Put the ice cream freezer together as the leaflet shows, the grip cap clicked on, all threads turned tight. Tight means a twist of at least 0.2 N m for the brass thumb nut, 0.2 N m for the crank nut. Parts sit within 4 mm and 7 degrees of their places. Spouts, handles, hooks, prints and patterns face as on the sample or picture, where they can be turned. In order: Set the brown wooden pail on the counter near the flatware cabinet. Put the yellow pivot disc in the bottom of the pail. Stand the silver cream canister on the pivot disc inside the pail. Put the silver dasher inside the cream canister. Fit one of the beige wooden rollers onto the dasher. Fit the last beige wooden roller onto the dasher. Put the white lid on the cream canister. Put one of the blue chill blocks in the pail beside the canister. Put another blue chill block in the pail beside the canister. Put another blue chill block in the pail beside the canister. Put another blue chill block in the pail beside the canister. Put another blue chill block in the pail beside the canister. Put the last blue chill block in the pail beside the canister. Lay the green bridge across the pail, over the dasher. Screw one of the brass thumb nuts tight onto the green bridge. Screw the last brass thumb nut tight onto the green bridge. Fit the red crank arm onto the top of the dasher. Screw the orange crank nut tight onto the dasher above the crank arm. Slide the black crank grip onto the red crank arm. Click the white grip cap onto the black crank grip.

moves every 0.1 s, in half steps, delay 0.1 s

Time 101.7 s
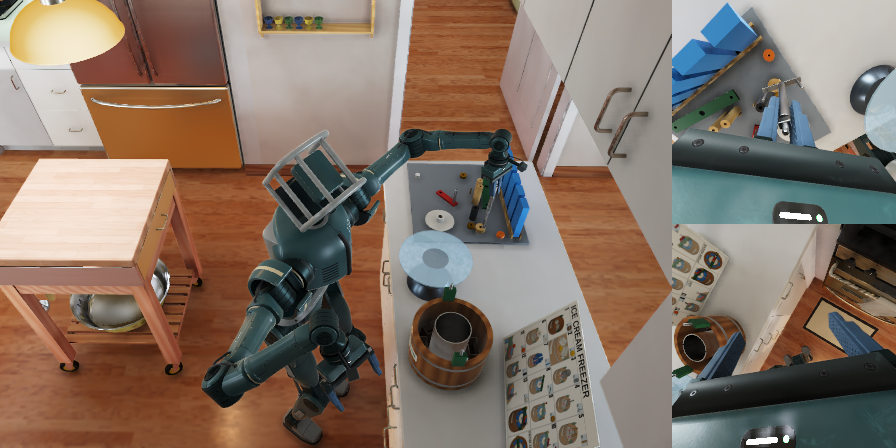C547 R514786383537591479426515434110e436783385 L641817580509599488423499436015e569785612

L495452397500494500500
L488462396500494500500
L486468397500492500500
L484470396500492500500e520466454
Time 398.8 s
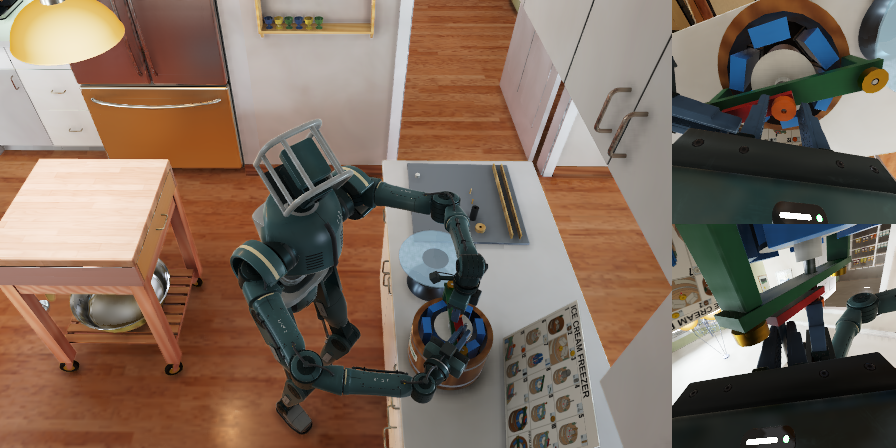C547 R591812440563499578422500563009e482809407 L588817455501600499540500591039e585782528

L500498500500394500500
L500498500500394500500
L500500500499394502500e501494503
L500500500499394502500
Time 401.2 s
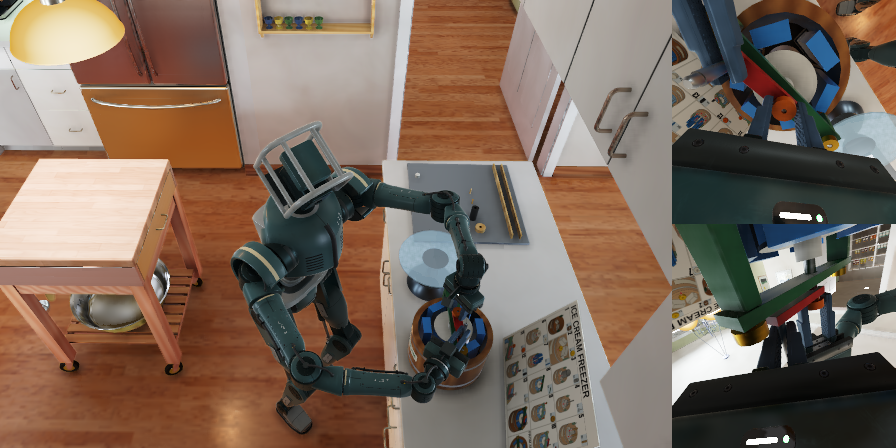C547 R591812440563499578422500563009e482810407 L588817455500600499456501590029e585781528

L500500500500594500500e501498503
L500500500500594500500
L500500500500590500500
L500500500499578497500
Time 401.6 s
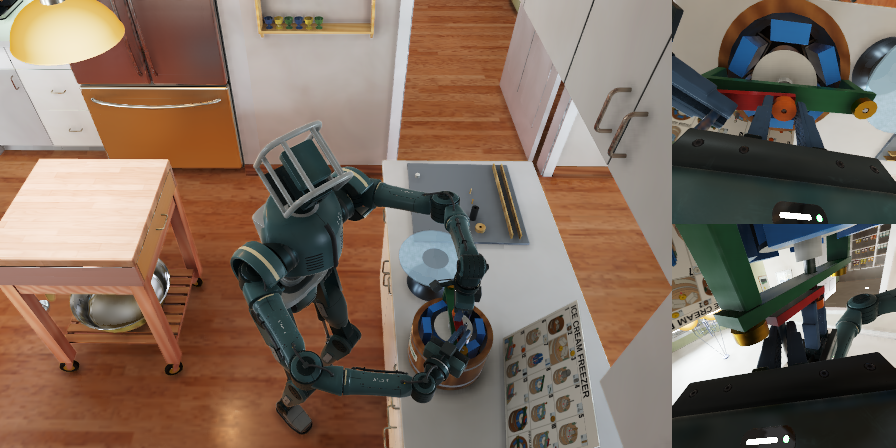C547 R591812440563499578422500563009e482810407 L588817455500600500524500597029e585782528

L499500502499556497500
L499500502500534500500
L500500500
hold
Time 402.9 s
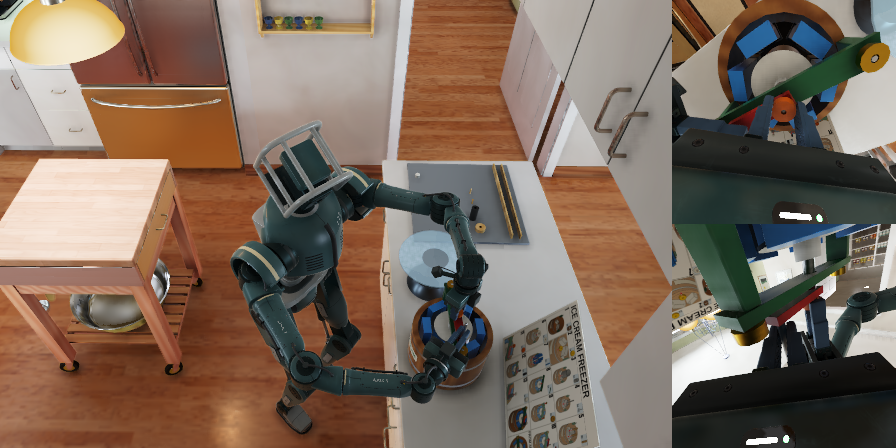C547 R590812440562499578422500563009e482810407 L588817455500600500570500572028e585783528

hold
L500500500500500500511
hold
hold
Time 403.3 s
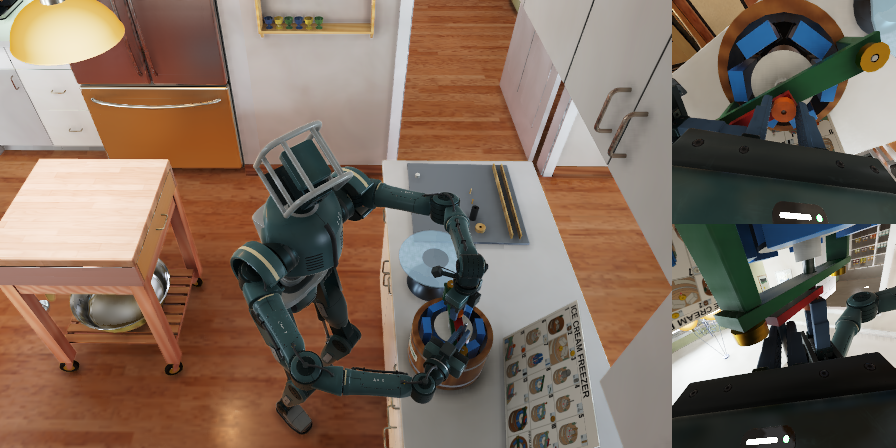C547 R590812440562499578422500562009e482810407 L588817455500600499570500571036e585783528

hold
L500500500500494500500
L502500501500482500500
L502500501500462500500e501494503
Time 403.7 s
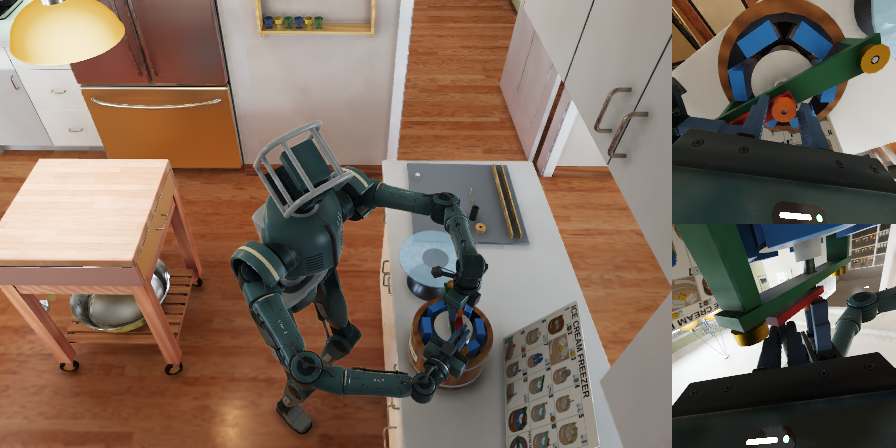C547 R591812440562499578422500562009e482810407 L588817455500600499568500574039e585783528

L500502500499440502500
L500500500499436502500
L500500500500450500500
L501500498500472500500
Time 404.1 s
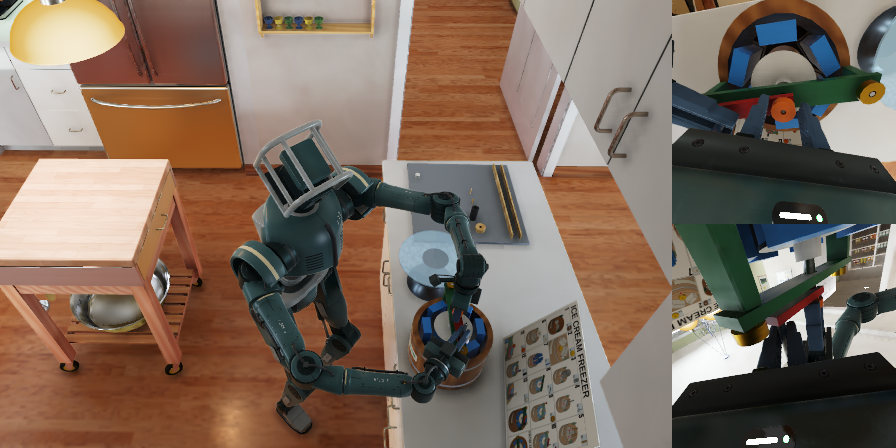C547 R591812440562499578422500562009e482810407 L588817455500600499534501594039e585783528

L500500500500488500500
L500500500
hold
L500500500500502500482
hold
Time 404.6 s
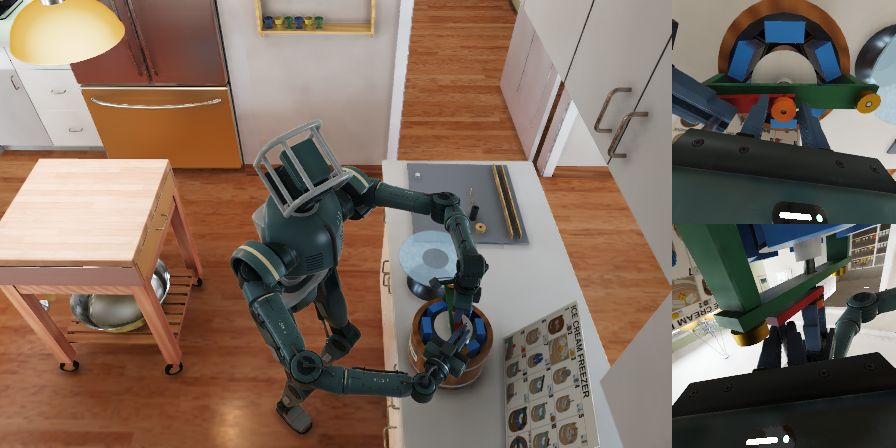C547 R591812440562499578422500562009e482810407 L588817455500600499525501597039e585783528

hold
hold
hold
hold
L500500500500506500492
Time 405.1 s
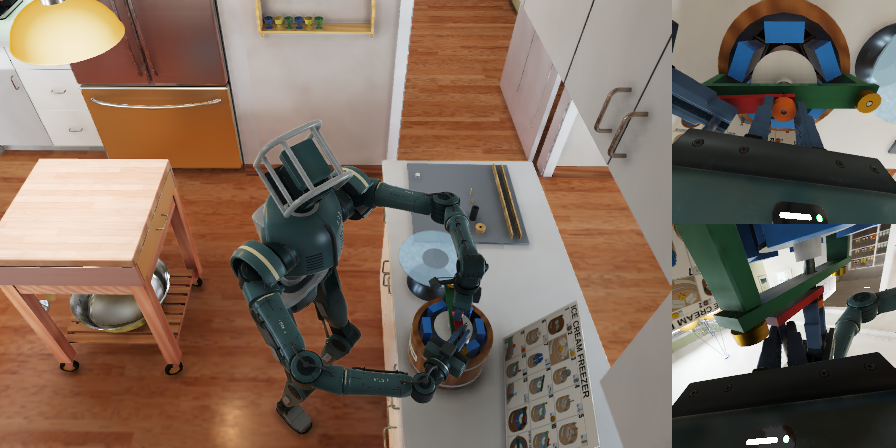C547 R591812440562499578422500562009e482810407 L588817455500600499526501597028e585783528

L500500500500516500500
L500500500500526500500
L500500500501532498500
L500500500501526498500
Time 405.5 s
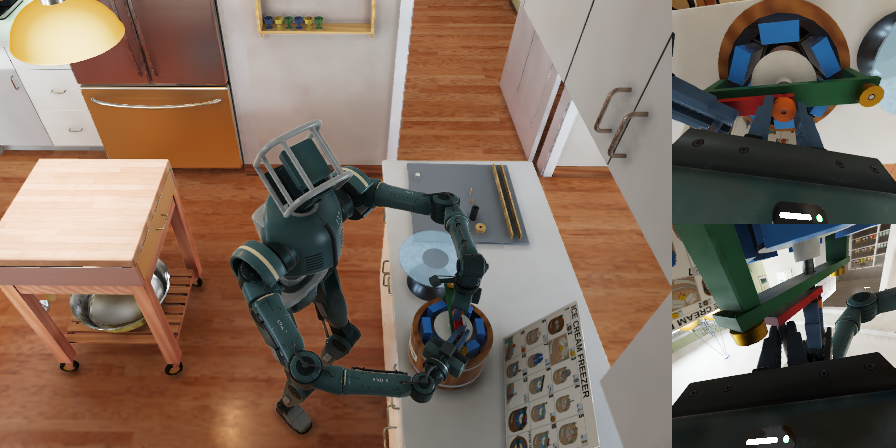C547 R590812440563499578422500563009e482810407 L588817455500600499536501593028e585783528

L500500500500516500500
hold
L500500500500504500500
Le498492499
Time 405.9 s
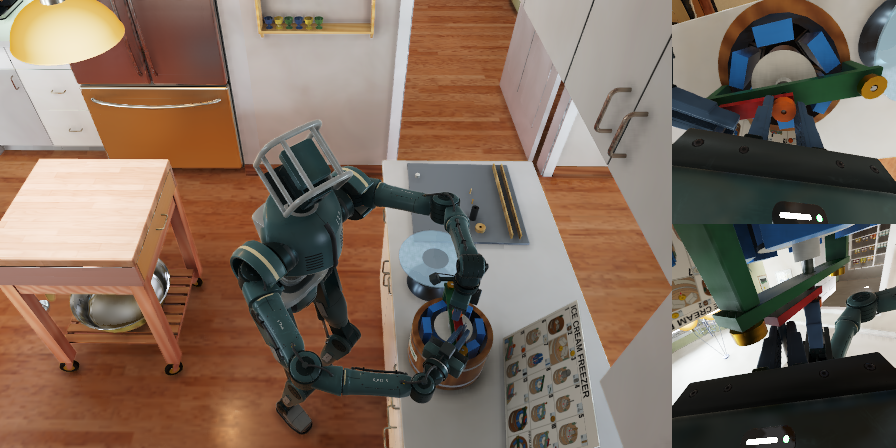C547 R590812440562499578422500562009e482810407 L588817455500600499544501590028e585783528

hold
hold
hold
R504500500500500500519 L500500500500504500512
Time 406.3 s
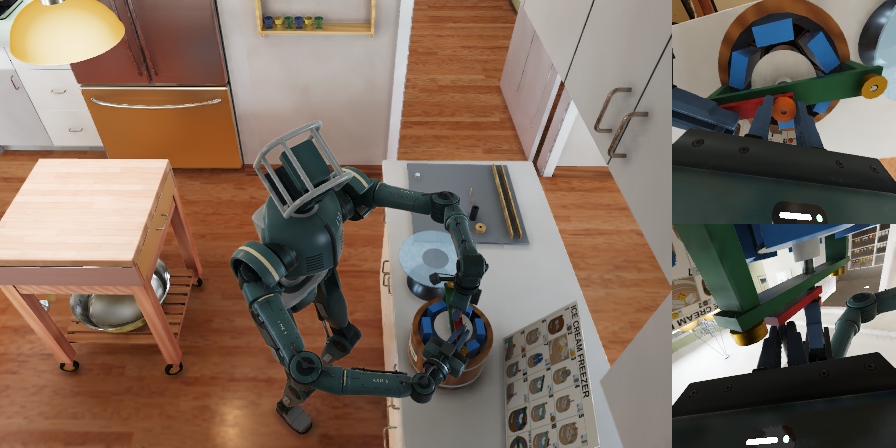C547 R590812440562499578422500562009e482810407 L588817455500600499544501590028e585782528

hold
hold
hold
hold
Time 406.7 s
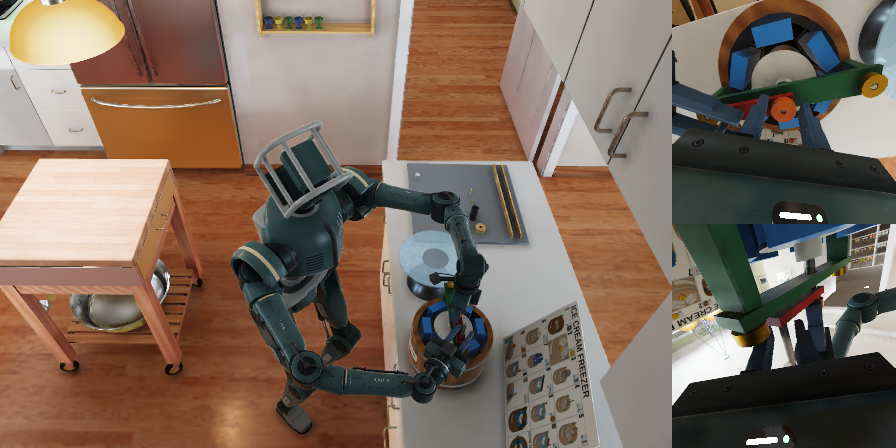C547 R591812440562499578422500562028e482810407 L588817455500600499545501589040e585782528

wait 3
R491500488 L502486501500498500500
R479500475498500499500 L505472507500496500500
R462498466489502499500 L513456526498486499500e503466524
R444494460479502497500 L525452546498476499500e509460546
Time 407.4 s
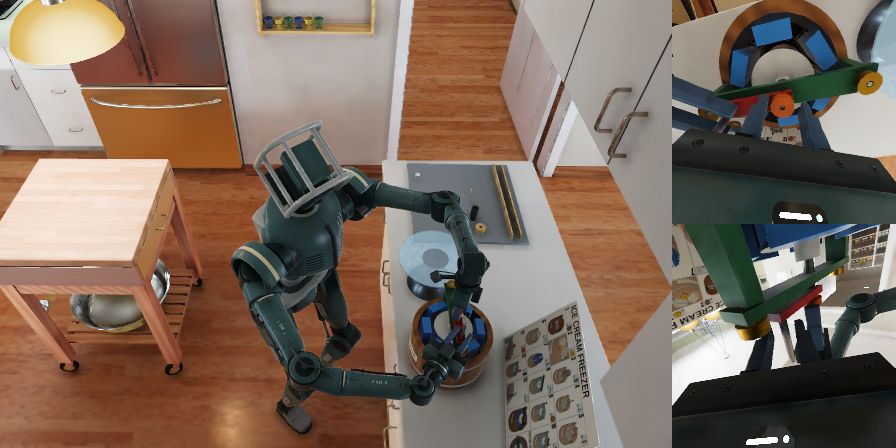C547 R589812437562499578422500562028e480810406 L588814456500600499544501590040e584781528

R428488461461502497500 L536474567497466501500e521482566
R414486462447502496500 L546506579497458501500e528506579
R407486461440500497500 L546530578497458501500e527520581
R404484459438498496500 L538538568499464502500
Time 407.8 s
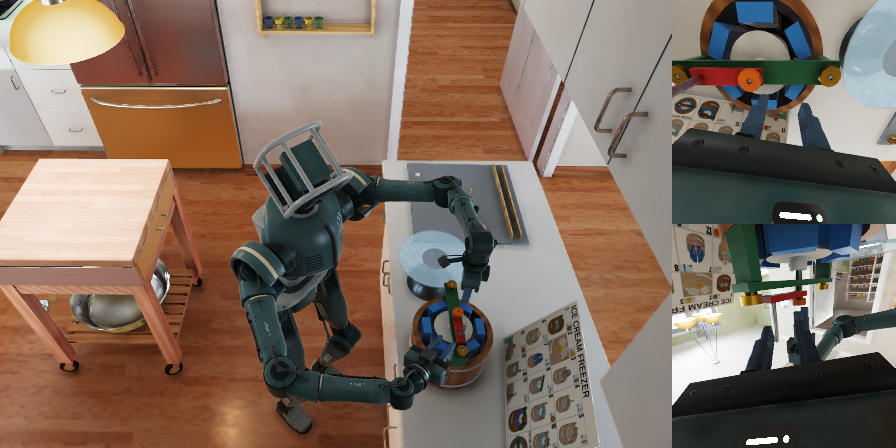C547 R574810429564518574423519561028e464802398 L596809469501600497521502598040e588777542

R404482459437496498500 L525536546500476500500
R404486459438494501500 L513528523500488500500
R403484456440492501500e418450503 L505516507
R401482455439488503500
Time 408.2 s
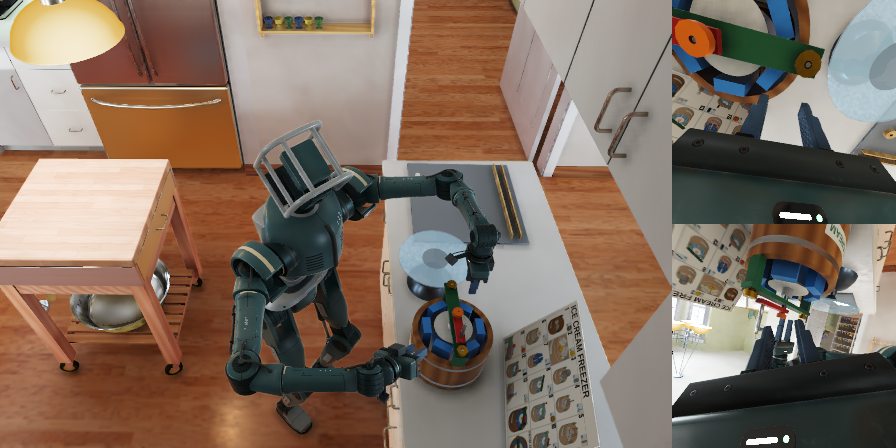C547 R553807421564549560423545545028e444789396 L602816479501600497502503600040e592781553

R401480455438486505500
R402480454440486506500
R404480455442484507500
R403480456441482511500
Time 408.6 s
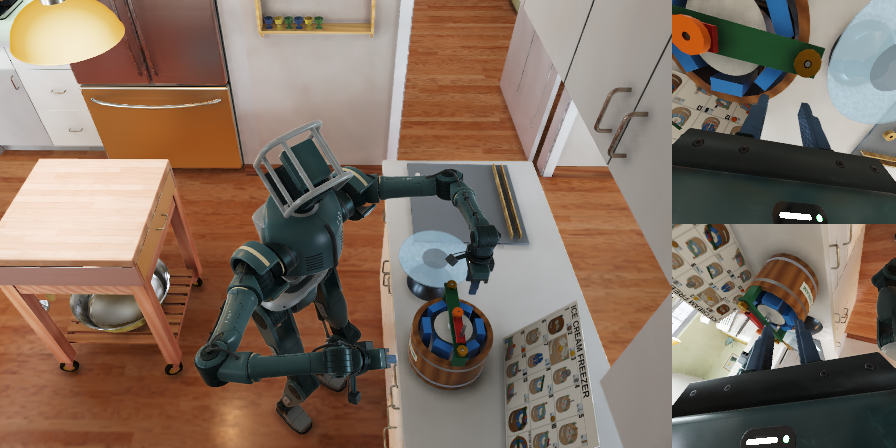C547 R532803411558573537419557514028e428782398 L602817479501600497502503600040e592781554

R401478455442480514500
R402476454442480514500
R402476454443478517500
R401476455446478520500
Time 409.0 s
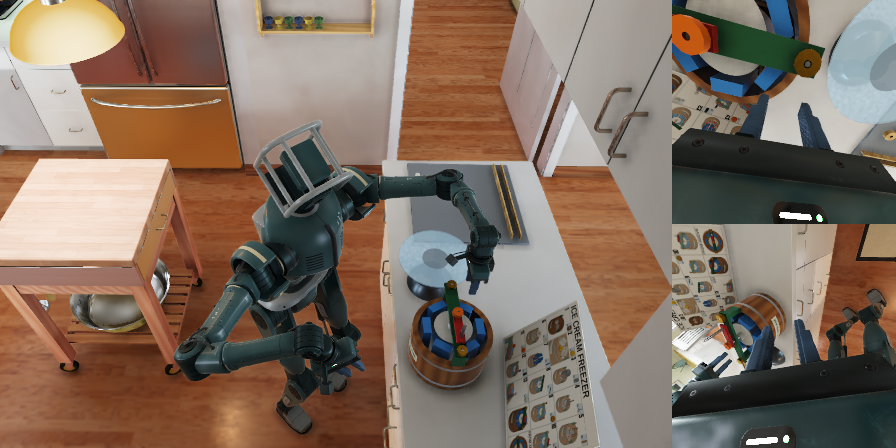C547 R511799401548587509415549479028e416782401 L602817479501600497502503600040e592781553

R405476457449480522500
R415478460455482521500
R438482471466486516500
R462488482478490511500
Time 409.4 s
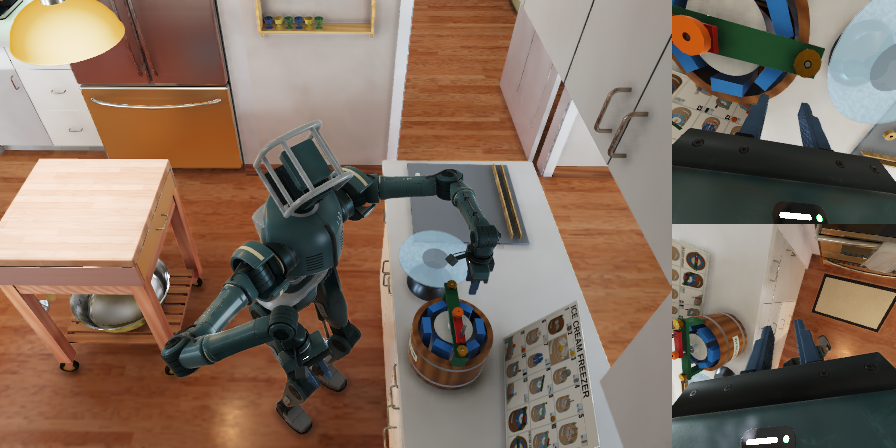C547 R490794392536591481415524453028e407784405 L602817479501600497502503600040e592781553

R482494490
R496500498498498504500
R500500500
hold
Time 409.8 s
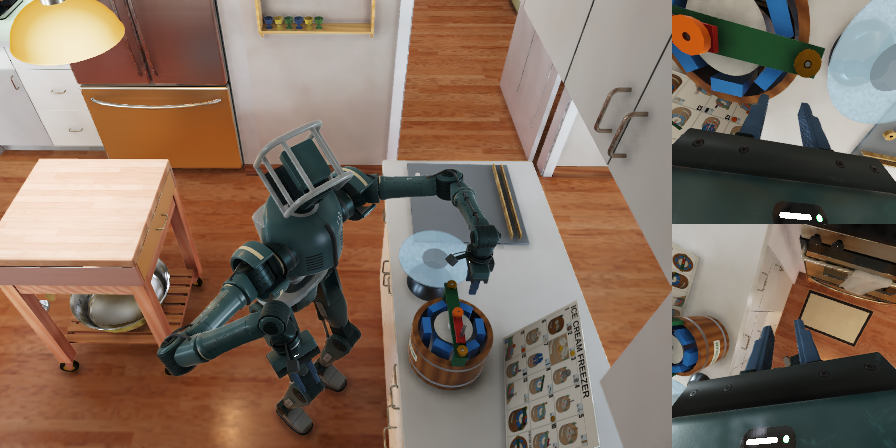C547 R485792389533591473416515447028e405785406 L602817479501600497502503600040e592781553

B500500501
B504496509
B510488524
B518481540
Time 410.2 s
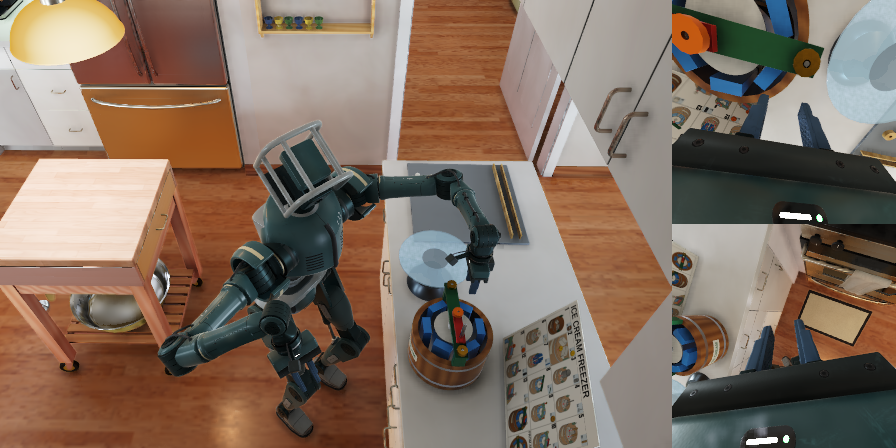C547 R486792389533591473417514446028e407785404 L602817480501600497501503600040e592781554

B524475553
B528471561
B528470564
B528471562
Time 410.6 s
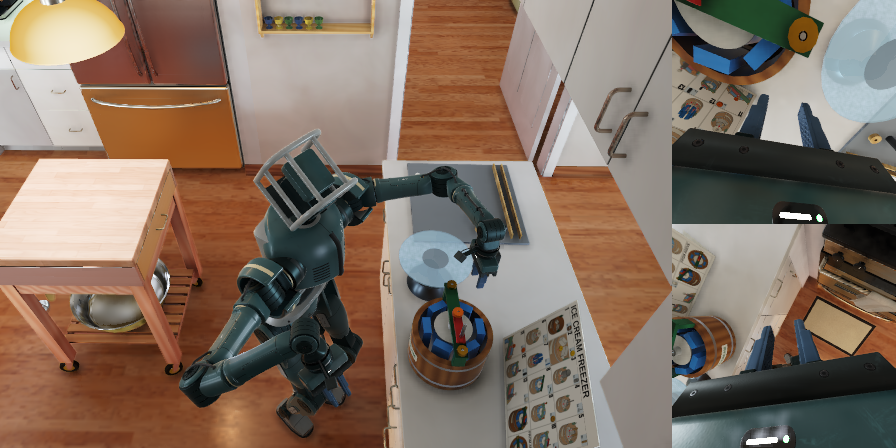C547 R507792379536591479426514435028e426785383 L609817486501600497487503599040e587781558

B524476553
B518482540
B511489525
hold
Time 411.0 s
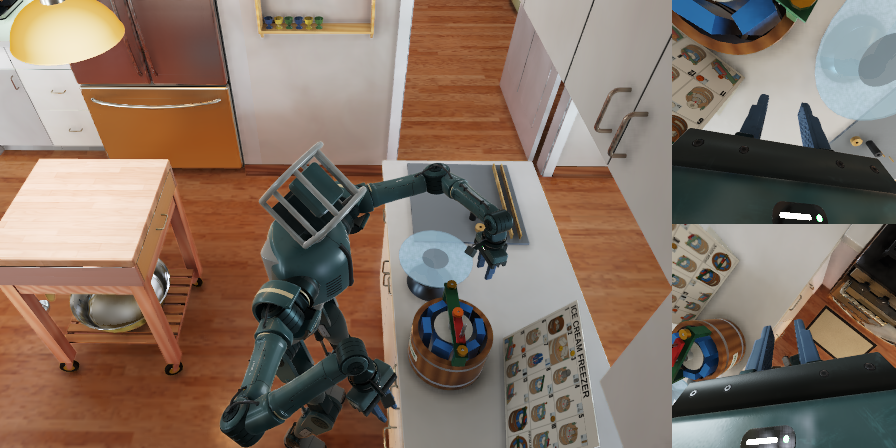C547 R533792372539591485437514423028e452785363 L615817494502600497471503596040e582781561

hold
hold
hold
hold
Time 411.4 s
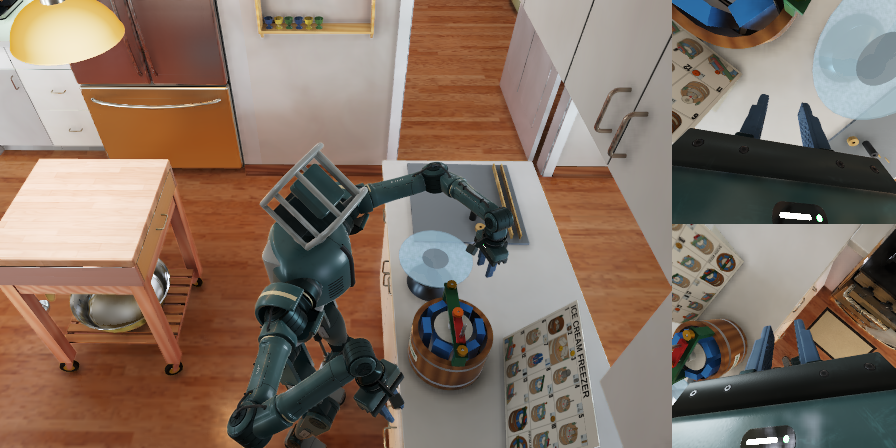C547 R535792372539591485438514423028e454785361 L615817495502600497469503595040e582781562

hold
hold
L502500513500494500500
L506500531500486500500
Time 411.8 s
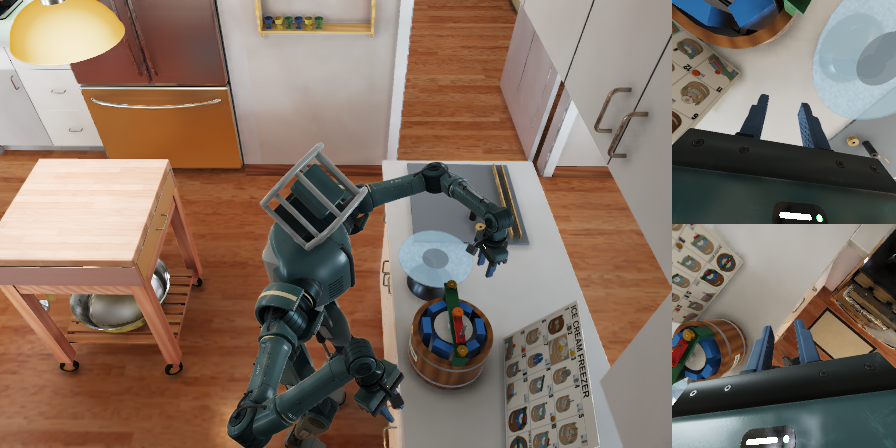C547 R535792372540591485438514423028e454785361 L615817495502600497469503595040e582781562

L511506556497474501500
L515516577496464500500
L518524592496456500500
L519526599497454501500
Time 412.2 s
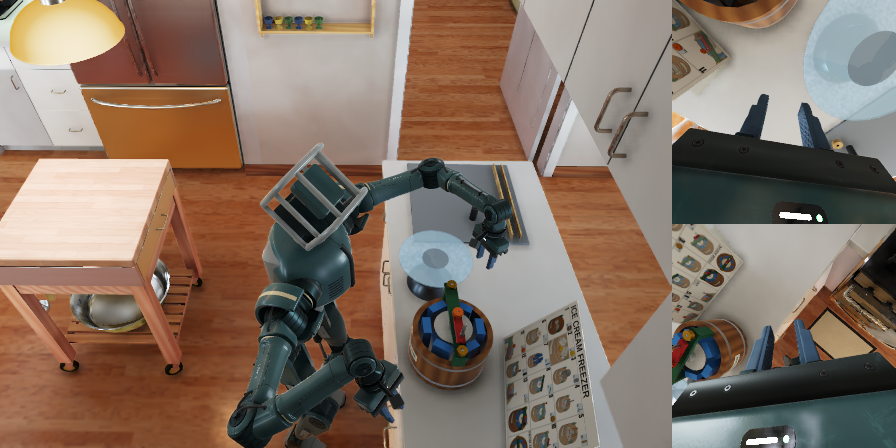C547 R535792372540591485438514423028e454785361 L618819506502600496453505588040e579783571

L519526599497454501500e466512570
L520528597497454501504
L520530597496454503500
L519532599496454503500
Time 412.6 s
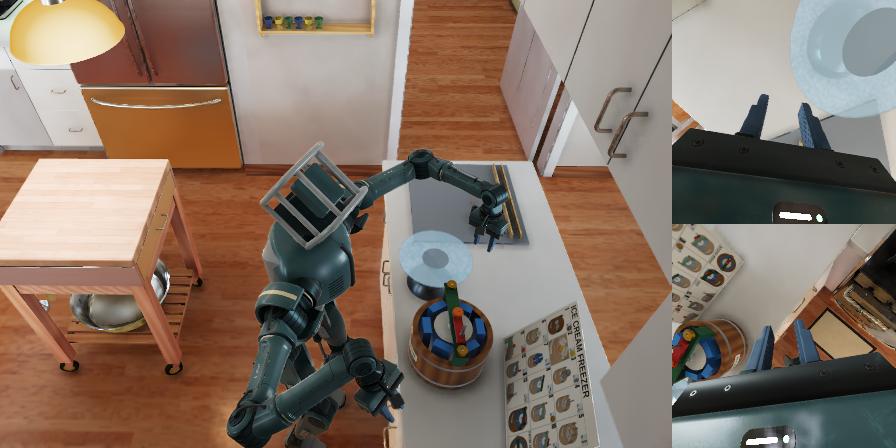C547 R535792372540591485438514422028e454784361 L622824527503600494426507567044e572787586

L520530597496454500500
L520530597496454500500
L519532599496454503500
L518530596496454503500
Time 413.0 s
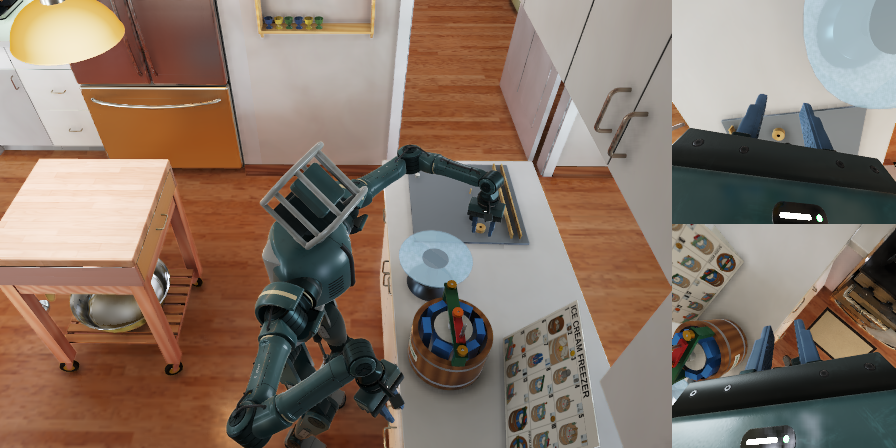C547 R535792372540591485438514423028e454785361 L626831548505600492407508537044e564791597

L517532598496454503500
L518532596496454503500
L518534596495454502500
L520536597494454503500
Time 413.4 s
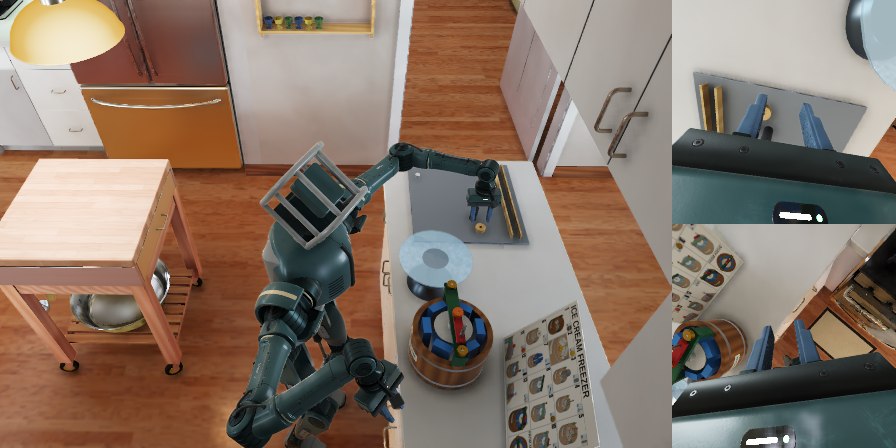C547 R535792372540591485438514423028e454785361 L631838569506599490400506503044e558794603

L518536596495456504500
L519536595496456503500
Re499500502 L516538588496458503500e504502497
L516538579496462503500
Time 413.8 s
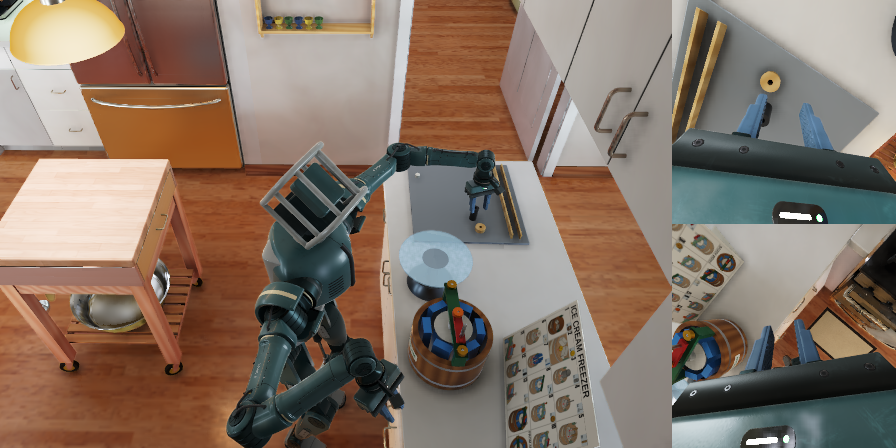C547 R535792372540591485438514423028e454785361 L635846590506599488405502469044e556796605

L512532557497474501500
L506526531499486502500
L502514513
hold
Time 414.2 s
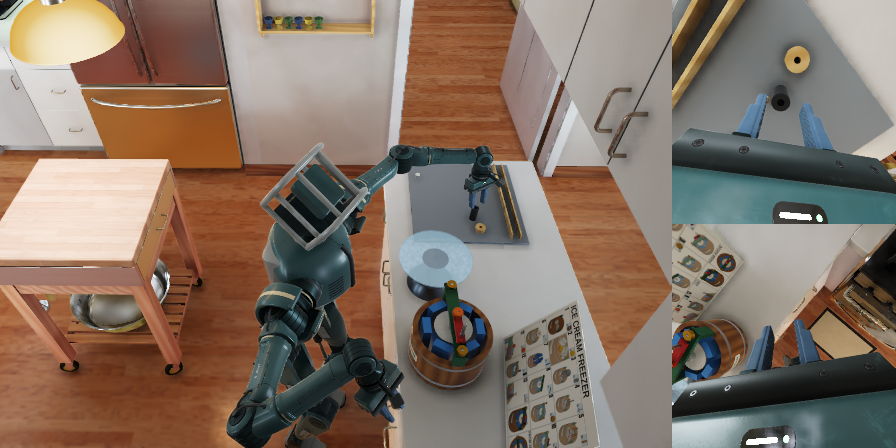C547 R535792372540591485438514422028e454784361 L637853602507599486413499450044e558797603

L500500500
hold
L500502500
L500512500500498500500
L502524501
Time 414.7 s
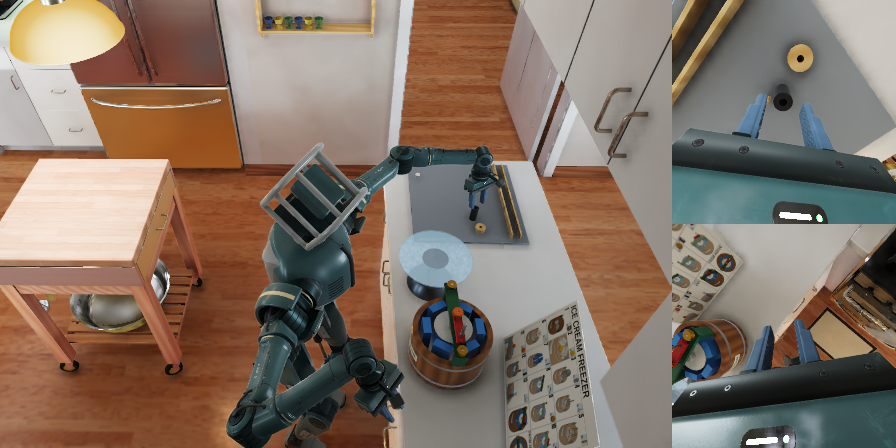C547 R535792372540591485438514423028e454784361 L638854603507599487414500450044e559797603

L502538501
L500546500
L501538498
L500526500
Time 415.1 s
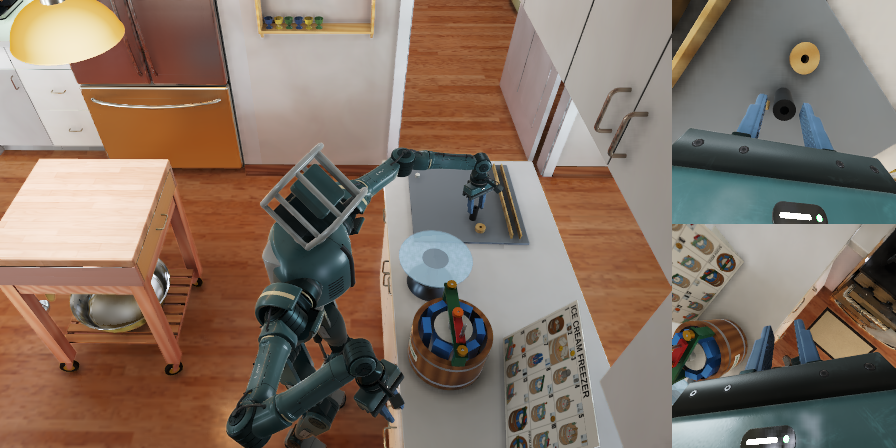C547 R535792372540591485438514423028e454785361 L638862603507599487414499449044e559799602

L500512500
hold
L500500500
L500500500500500500480
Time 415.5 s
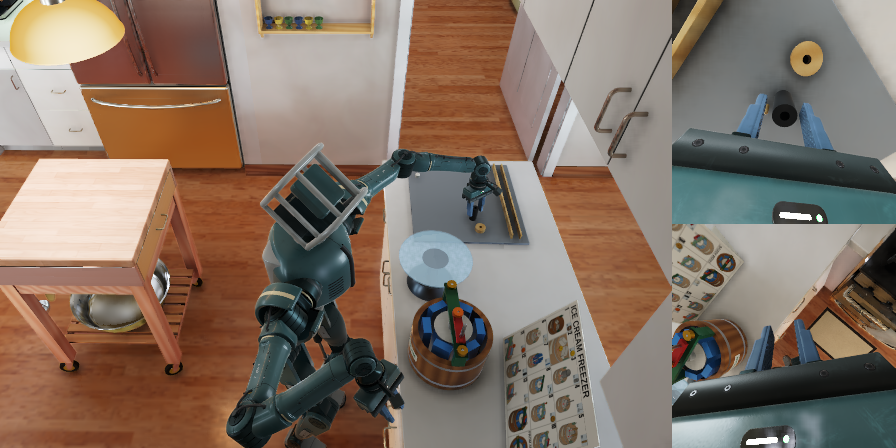C547 R535792372540591485438514423028e454784361 L638865603507599487414500449044e560800602

hold
hold
hold
hold
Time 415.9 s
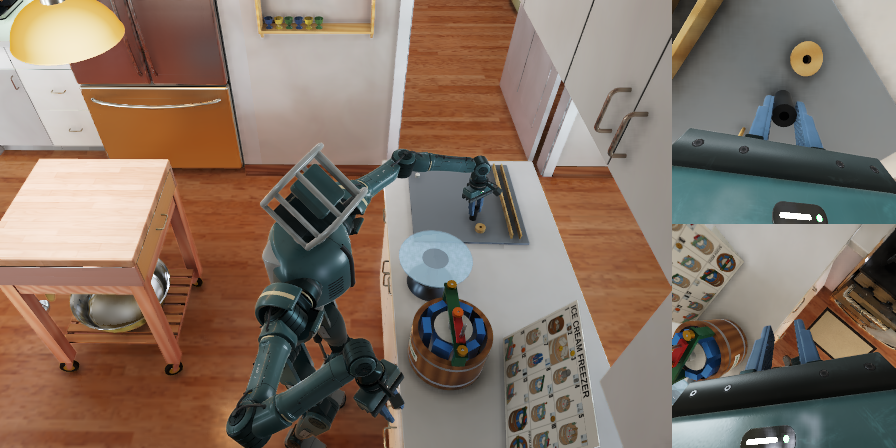C547 R535792372540591485438514423028e454785361 L638865603507599487414500449027e560800602

hold
L500500500500500500496
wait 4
L500484500
L498466495
L492446473
L484434446
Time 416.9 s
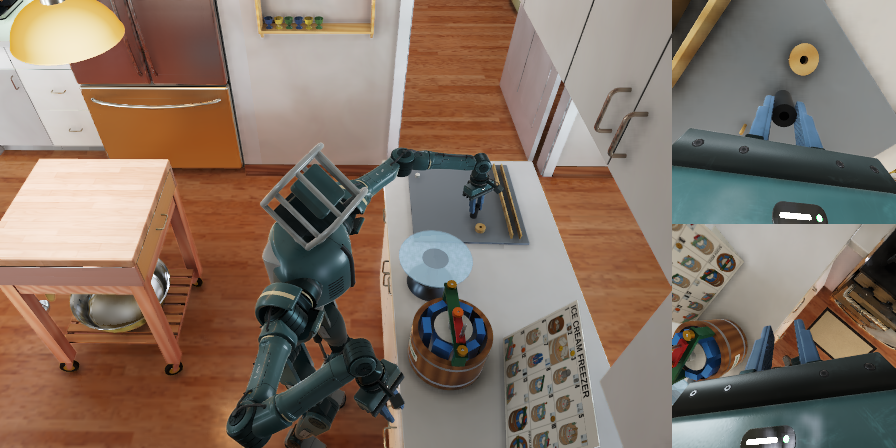C547 R535792372539591485438514423028e454784361 L637860602507599487414500449027e559799602

L479432425
L475440411
L474446406
L474450406e496484503
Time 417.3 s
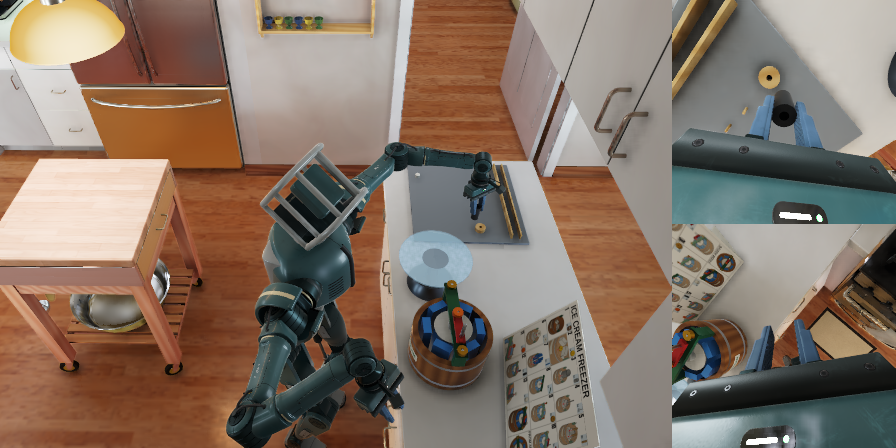C547 R535792372539591485438514423028e454784361 L632846585508599487414500449027e555796606

Re503502499 L472452405
L472452401e509486491
L473454403
L474454402
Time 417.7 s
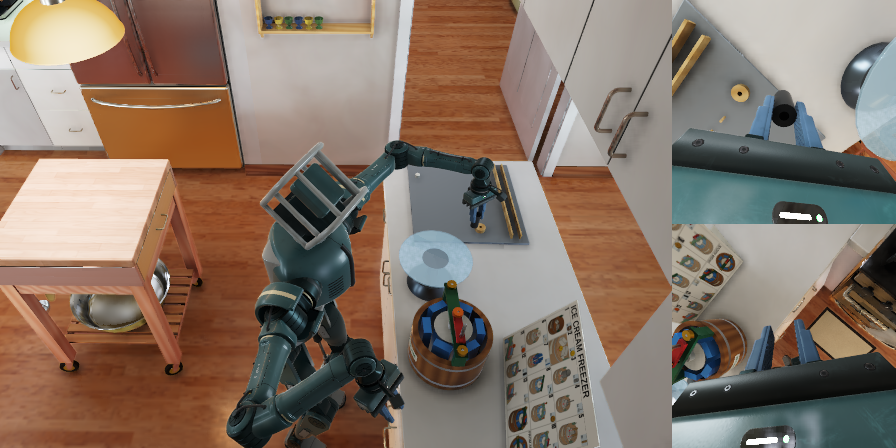C547 R535792372539591485438514423028e454785361 L626836565507599487414500449027e555794606

L473458403
L473456403
L471456402e532480467
L471458402e534476462
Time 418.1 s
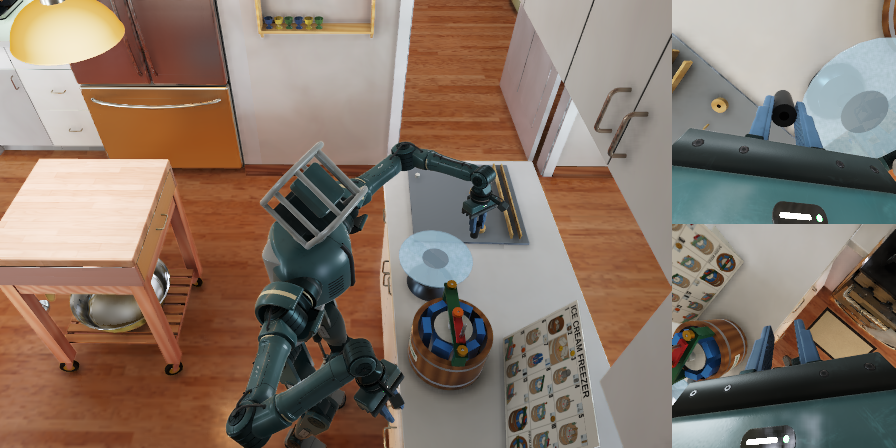C547 R535792372539591485438514423028e454784361 L620826544507599487414500449027e561791601

L471456402e537476457
L473456403e539478449
L472458401e538474443
L473458403
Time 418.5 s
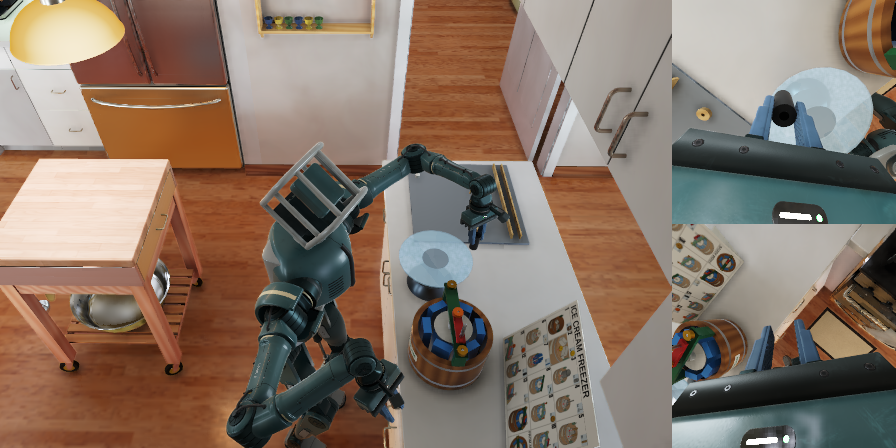C547 R535792372539591485438514423028e454785361 L614817523507599488414500449027e569786591

L473456403
L473456403
L471458402
L472458401e523464419
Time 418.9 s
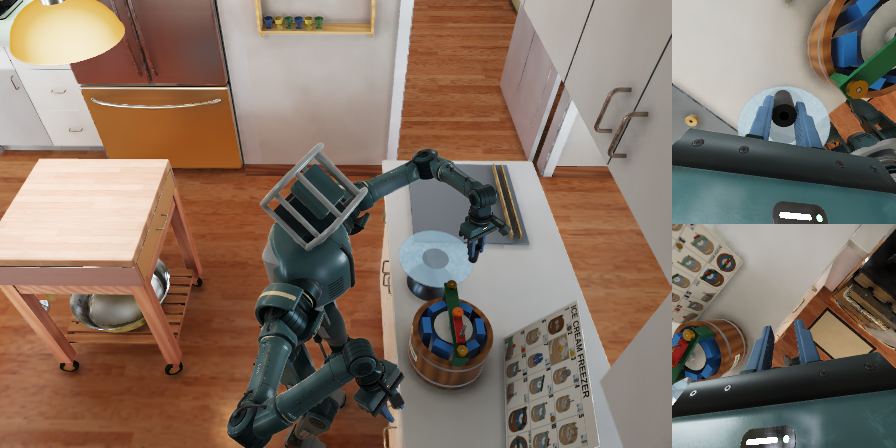C547 R535792372540591485438514423028e454785361 L608808503507599488414500449027e576780577

L472458401e516460416
L471460402
L469460401
L473460403
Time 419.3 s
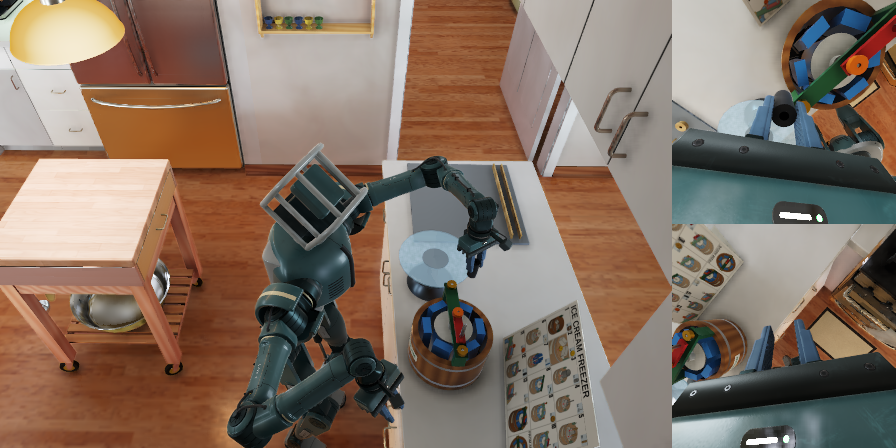C547 R535792372539591485438514423028e454785361 L601799481507599488414500449027e580772558

L472462401
L472464401500500500500e485466403
L470464400e475466400
L470468400e469472399
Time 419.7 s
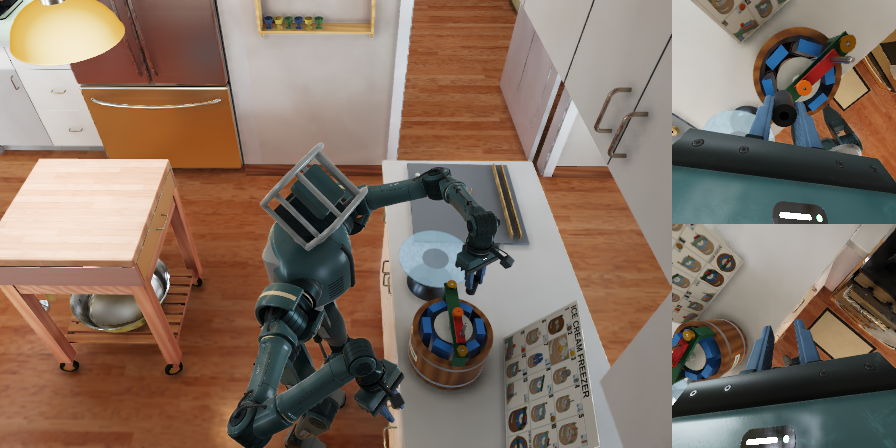C547 R535792372539591485438514423028e454785361 L595790460506599488414500449027e579765537

L471478402e463480400
L474486406
L480502432
L488514459
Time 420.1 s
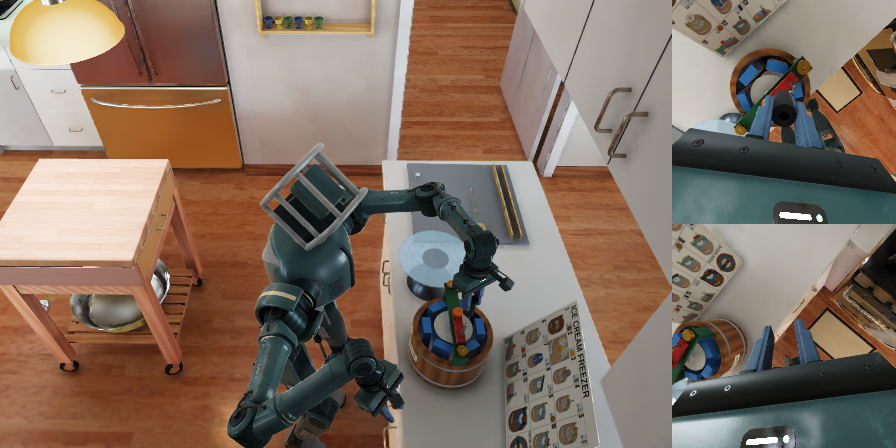C547 R535792372539591485438514423028e454785361 L589786439506599489414500449027e571761516

L497512485
hold
L500500500
hold
L500502500
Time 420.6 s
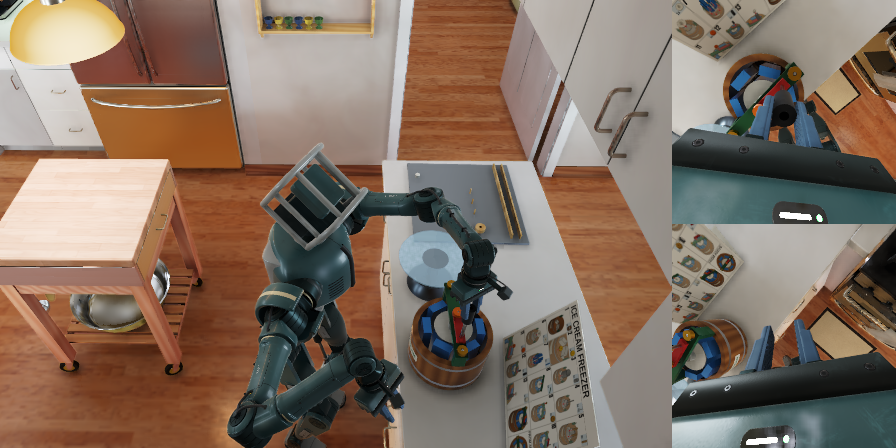C547 R535792372540591485438514423028e454785361 L588788436507599488414500449027e569762511

L500508500502502501500
L500514500
L498520499502502501500
L500520500
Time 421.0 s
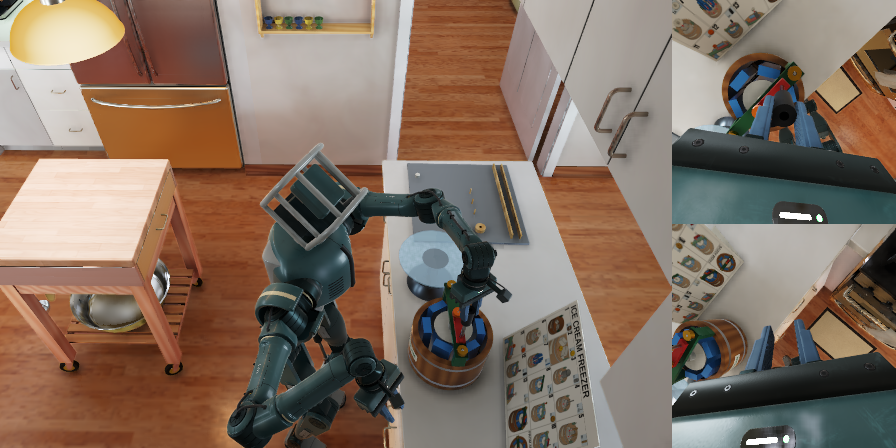C547 R535792372540591485438514423028e454785361 L588790436506599489413500450027e569763511

L500520500
L499522502
L499534502
L500546500
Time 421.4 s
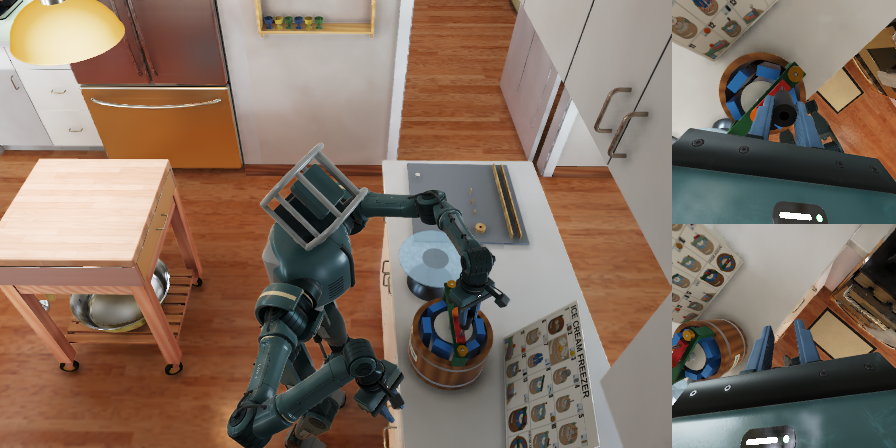C547 R535792372540591485438514423028e454785361 L587795436506599489413500450027e571765512

L500556500498500499500e516522516
L500554500e515520518
L501542503
L500526500
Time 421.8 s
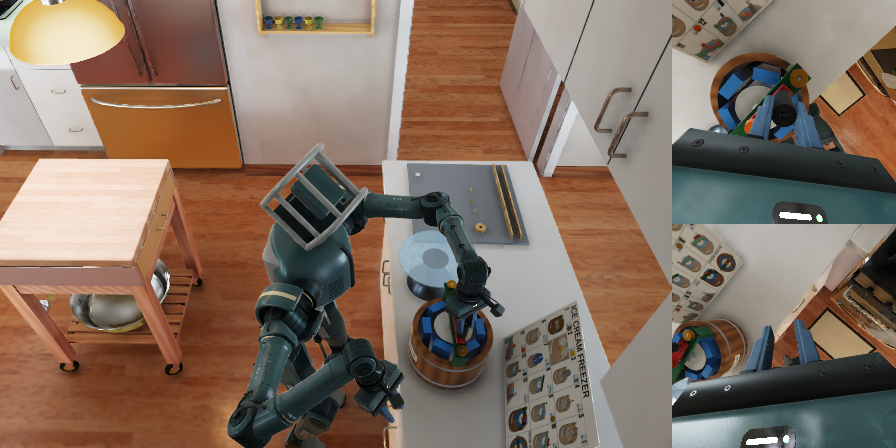C547 R535792372540591485438514422028e454785361 L588807436506599488413500450027e574770515

L500514500
hold
hold
hold
L500500500500500500515
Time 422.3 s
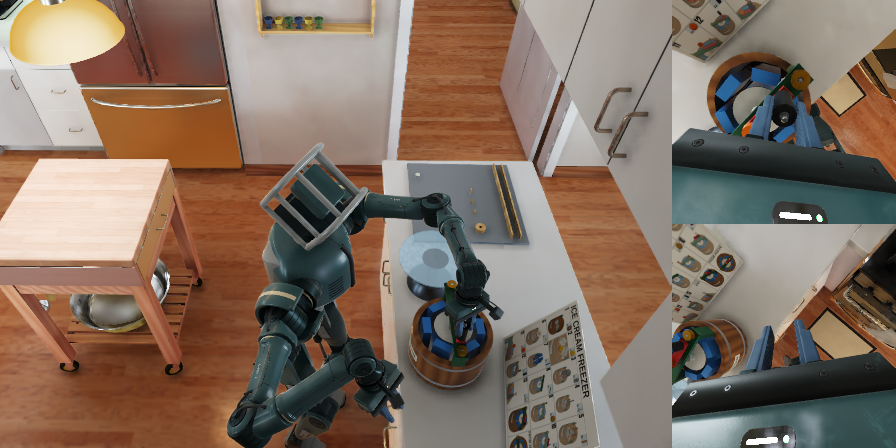C547 R535792372540591485438514423028e454785361 L588809436506599488413500450027e575772515

hold
hold
hold
hold
